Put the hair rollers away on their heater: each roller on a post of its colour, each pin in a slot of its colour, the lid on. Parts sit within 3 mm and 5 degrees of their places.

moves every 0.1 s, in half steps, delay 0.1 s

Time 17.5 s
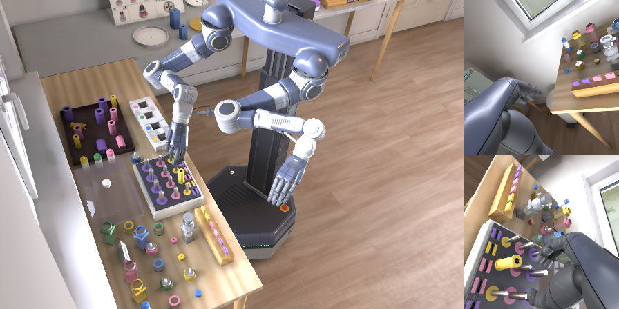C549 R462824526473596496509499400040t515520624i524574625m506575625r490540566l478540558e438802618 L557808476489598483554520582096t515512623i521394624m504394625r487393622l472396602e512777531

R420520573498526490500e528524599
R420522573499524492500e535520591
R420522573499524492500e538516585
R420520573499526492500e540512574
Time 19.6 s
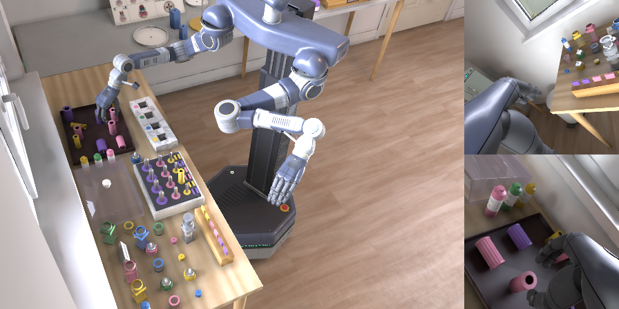C549 R389843592500600500434500424041t515519624i524574625m506575625r490540566l479539560e460807666 L557808476489598483554520582096t515512623i521394624m504394625r487393622l472396602e512777531

R504500499
hold
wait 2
R502520502
R502542502
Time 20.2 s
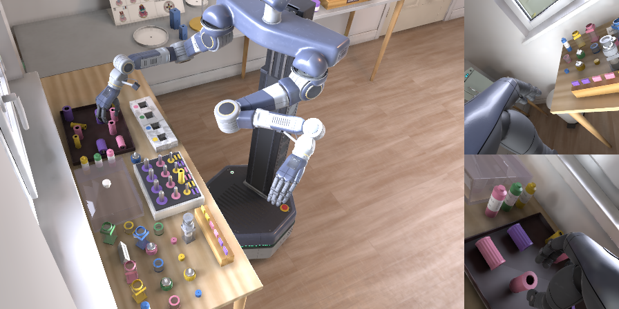C549 R389844592500600500435500424041t515519624i524574625m506575625r490540566l479539560e460807666 L557808476489598483554520582096t515512623i521394624m504394625r487393622l472396602e512777531

R504548499
R504540499
R502522502
hold
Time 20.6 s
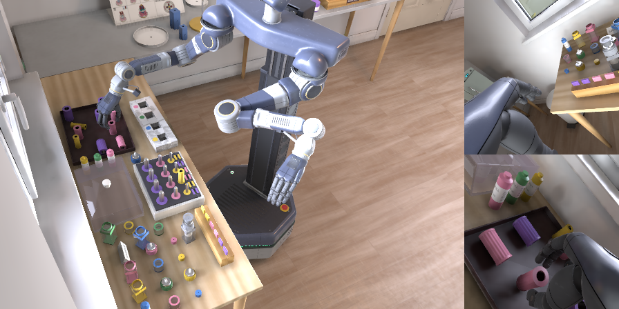C549 R389853592500600500435500424041t515519624i524574625m506575625r490540566l479539560e463811664 L557808476489598483554520582096t515512623i521394624m504394625r487393622l472396602e512777531

R502498500
Rt500504500i500496500m500496500
Rt500512500i500489500m500488500
Ri500489500m500488500
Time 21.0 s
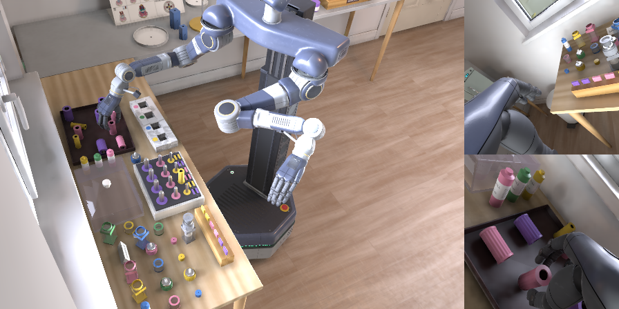C549 R389854592500600500435500424037t515521624i524572625m506573625r490540566l479539560e463811663 L557808476489598483554520582096t515512623i521394624m504394625r487393622l472396602e512777531

Rt501504499i499499499m500498499
Rt501510497i499498499m500496498r500500498l500500498
Rt502518494i499495498m499493496r500500497
R502494500t501518495i499492498m499491497l501500497
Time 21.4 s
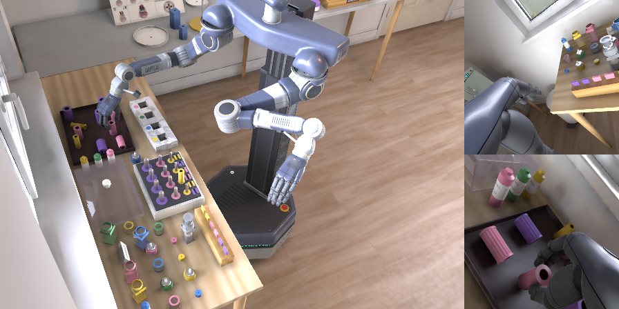C549 R389854592500600500435500424025t515528624i523567625m506568625r490540565l479539559e463811663 L557808476489598483554520582096t515512623i521394624m504394625r487393622l472396602e512777531

R504470499i499491498m500490496r500500497e489484508
R506442497r500500497l501500497
R514420489500498500500
R526412475500496500500r499500497l500500498
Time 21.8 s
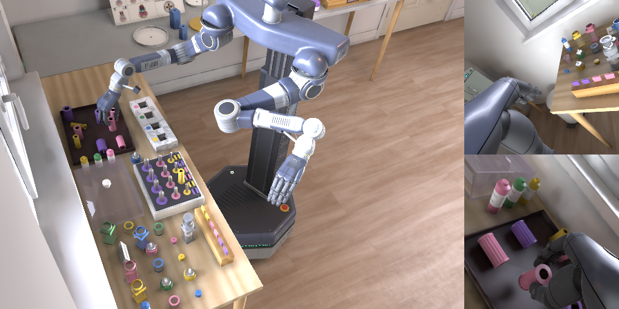C549 R389846592500600500435500424023t515529624i524566625m506568625r491540561l480539555e461808665 L557808476489598483554520582096t515512623i521394624m504394625r487393622l472396602e512777531

R543422456500494500500t500514496i499494498m499492497l500500498
R556440439500492500500t500511497i499495499m499493498r500501497l500500498e468482490
R564460429500490500500l500501498e468488481
R570476424500490500500t501512497r500501498e473496472
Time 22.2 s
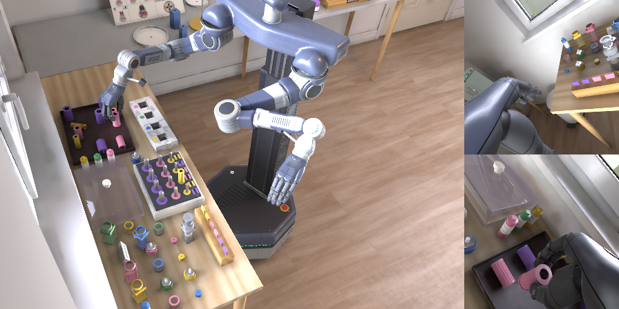C549 R399831581500600500439500421024t515528624i524566625m506568625r490540558l479539553e456804664 L557808476489598483554520582096t515512623i521394624m504394625r487393622l472396602e512777531

R572482424500490500500i499494498m500492497r499501499l500501499
R572482424500488500500r499501499l500501499
R572484424500488500500
R572484424500490500500e462494448
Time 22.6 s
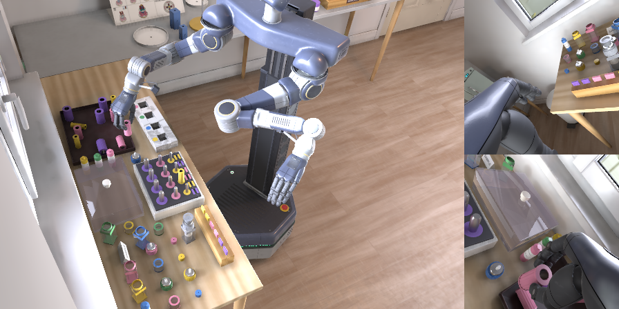C549 R414827564500600500445500416024t515528624i523566625m506567625r490541557l478541552e450804657 L557808476489598483554520582096t515512623i521394624m504394625r487393622l472396602e512777531

R572482424500490500500t501513497r500502499l500501499e461490444
R570482424500488500500e464488435
R570482424498488500500e467488429
R572482424498490498500e470488424
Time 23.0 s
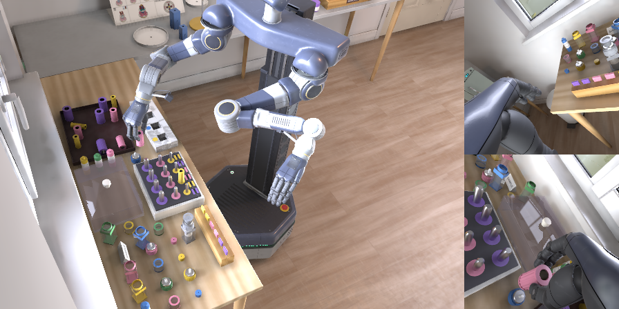C549 R429823547500600500453500412024t515528624i523566625m506567625r490543556l478542551e442802645 L557808476489598483554520582096t515512623i521394624m504394625r487393622l472396602e512777531

R572482424500490500500e475486417
R570484424500490500500e478482413
R570484424498490500500e484480411
R570484426498488500500
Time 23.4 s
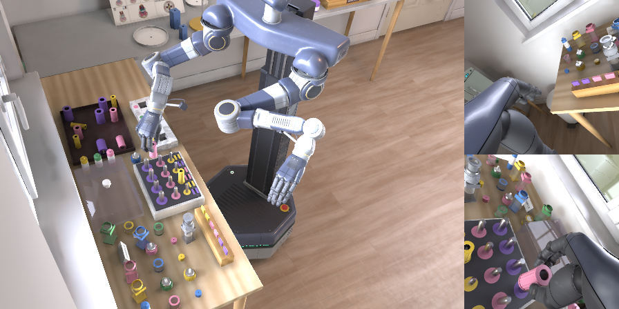C549 R444820530500600500459500409024t515528624i523566625m506567625r490543556l478542551e436799627 L557808476489598483554520582096t515512623i521394624m504394625r487393622l472396602e512777531

R570488426500488500500
R565498431500490500500t500513496m500493498
R547520455
R523536480498498500500t500514496m500492498e510510488
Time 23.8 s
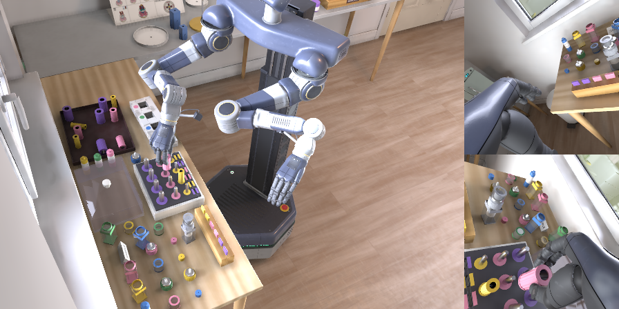C549 R458819514500600500467500406024t514528624i523566625m506568625r490543556l478542551e436795608 L557808476489598483554520582096t515512623i521394624m504394625r487393622l472396602e512777531

R507528495t501515496i499494499m500491497
R500510502
hold
hold
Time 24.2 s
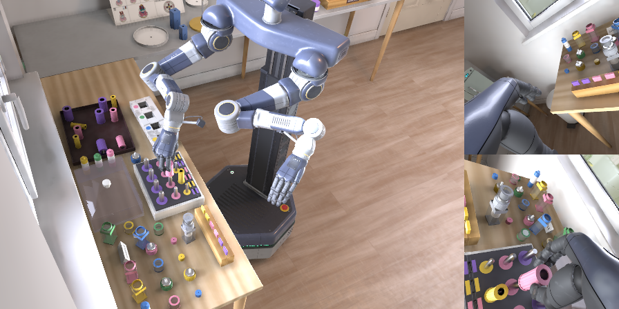C549 R460824513500600500467500406024t514528624i523566625m506568625r490543556l478542551e437797606 L557808476489598483554520582096t515512623i521394624m504394625r487393622l472396602e512777531

Rt501516496i499493498
Rt501516495
R500498502
Rt502517495m500490497
R500498502
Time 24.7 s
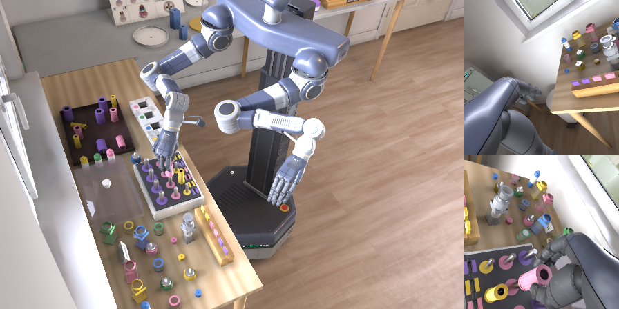C549 R460824513500600500467500406023t514529624i523566625m506568625r490543556l478542551e437797606 L557808476489598483554520582096t515512623i521394624m504394625r487393622l472396602e512777531

R500498502
hold
hold
R504512501
R506526501498500502500
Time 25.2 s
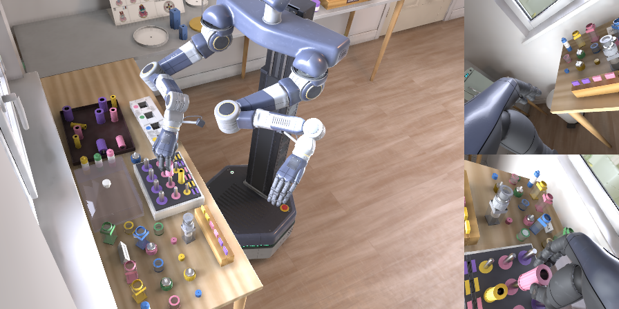C549 R460824513500600500467500406023t514529624i523566625m506568625r490543556l478542551e437797607 L557808476489598483554520582096t515512623i521394624m504394625r487393622l472396602e512777531

R504532501
R502532502
R500540502
R500548502
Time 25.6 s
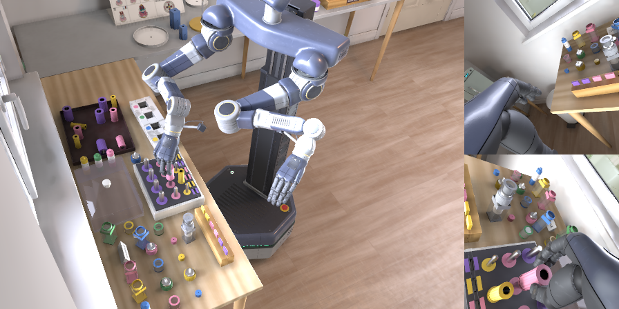C549 R460830513499600499467499406023t514529624i523566625m506568625r490543556l478542551e439800608 L557808476489598483554520582096t515512623i521394624m504394625r487393622l472396602e512777531

R502544502
R502534502e505508507
R502520502
hold
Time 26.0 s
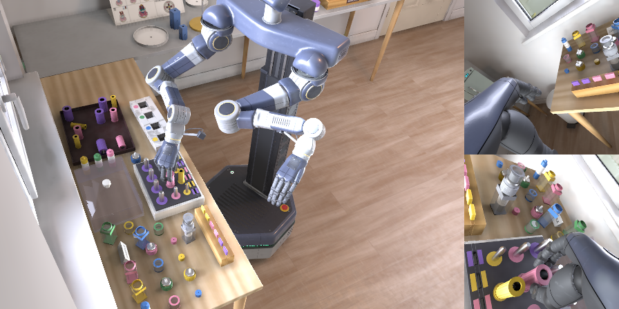C549 R460840513499600499467499406023t514529624i523566625m506568625r490543556l478542551e441804611 L557808476489598483554520582096t515512623i521394624m504394625r487393622l472396602e512777531

hold
Rt501513496i500494498m500492497
Rt500504499i500498499m500497499
Rt500499500i500501500m500501500
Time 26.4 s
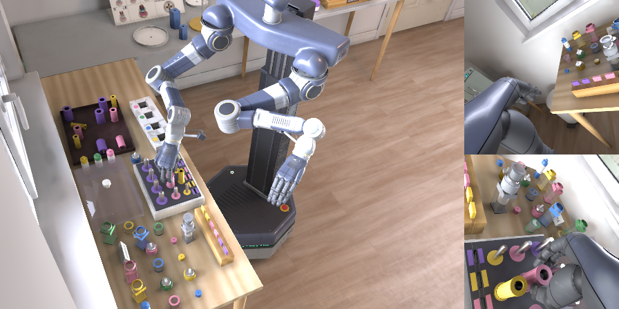C549 R460841513499600499467499406024t514528624i524566625m506567625r490543556l478542551e441804611 L557808476489598483554520582096t515512623i521394624m504394625r487393622l472396602e512777531

Rt500498500i499503500m500502500
Rt500497500i500504500m500503500
Rt500497500i500504500m500504500
Ri500502500m500503500
Rt501498500m500501500r500498504l500498504
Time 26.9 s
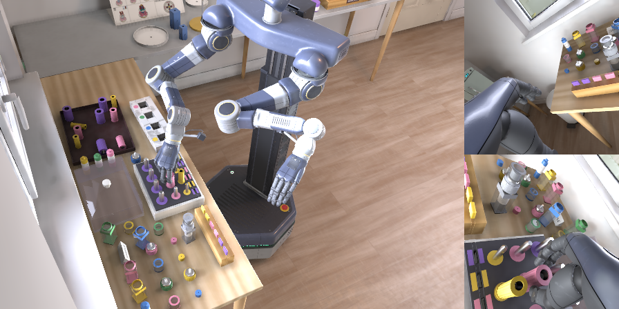C549 R460841513499600499467499406031t513525624i523570625m506571626r490543556l478542551e441804611 L557808476489598483554520582096t515512623i521394624m504394625r487393622l472396602e512777531

R500494502i500501501r500499503l500499503
R496470503t501498501r500498507l501498506
R489450508500504500500t501499501m500499500r500500504
R460458524500516500500t501500500r500500504l500500503
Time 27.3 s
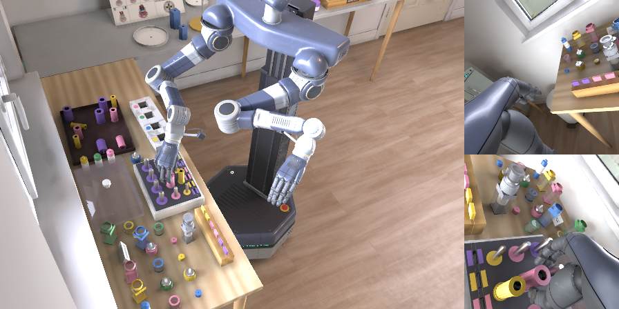C549 R460838513499600499467499406034t514523624i523571626m506572625r490542560l478540554e441804611 L557808476489598483554520582096t515512623i521394624m504394625r487393622l472396602e512777531

R426480542500530500500r500500502l500500502e490498536
R412494551500536500500r500500502e494502548
R410502551500536500500l501499502e500506547
R410504551500536500500r500499501e504508542
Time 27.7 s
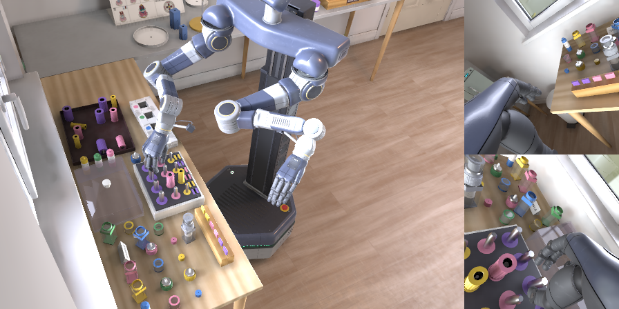C549 R446833521499600499450499414034t515523624i523572626m506571625r490541564l478540558e439803617 L557808476489598483554520582096t515512623i521394624m504394625r487393622l472396602e512777531

R410506551500536500500r500499501e503506538
R409506549500536500500r500499501e502502532
R409504549502536500500e501500526
R410504551502536500500e500500522
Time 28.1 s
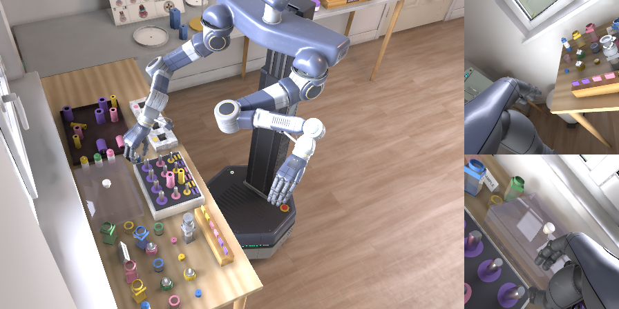C549 R426834531499600499428499430034t515523624i523572626m506571625r490540565l479539559e440804627 L557808476489598483554520582096t515512623i521394624m504394625r487393622l472396602e512777531

R410504551500538502500e499498518
R410504551500538502500e499496514
R410504551500536500500e496492511
R412504551500536500500e493490505
